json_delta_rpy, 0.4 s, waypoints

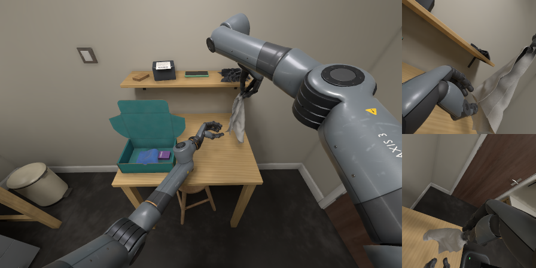R 702 -177 1166, 5 17 -98, -24 -95 -18, 0, tips 15 40 124, 24 51 125, 6 52 125, -13 48 121. L 695 -93 967, 22 -95 -21, -96 -18 -20, 27, tips 17 -25 124, 26 -69 125, 6 -69 125, -15 -69 121. Base. Head 0 42. Camera 134 0 1450, 74 0 -67, 0 -100 0

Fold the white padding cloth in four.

{"right": {"position": {"x": -0.1, "y": 0.8, "z": 0.4}, "thumb": {"thumb_x": 6.2, "thumb_y": 29.6, "thumb_z": -14.2}, "index": {"index_x": -2.0, "index_y": -19.5, "index_z": -9.1}, "middle": {"middle_x": 0.0, "middle_y": -9.8, "middle_z": -5.1}, "ring": {"ring_x": -0.5, "ring_y": 0.6, "ring_z": 0.0}}, "left": {"position": {"x": 2.0, "y": -10.0, "z": -2.0}, "grip": 0.27, "thumb": {"thumb_x": 0.2, "thumb_y": -0.4, "thumb_z": 0.1}, "index": {"index_x": 0.1, "index_y": 0.0, "index_z": 0.5}, "middle": {"middle_x": 0.0, "middle_y": -0.6, "middle_z": -0.4}, "ring": {"ring_x": -0.2, "ring_y": 0.1, "ring_z": 0.0}}, "base": {"forward": -0.4, "left": 0.0, "turn_left": 0.0}, "head": {"pan": -0.1, "tilt": 0.0}}
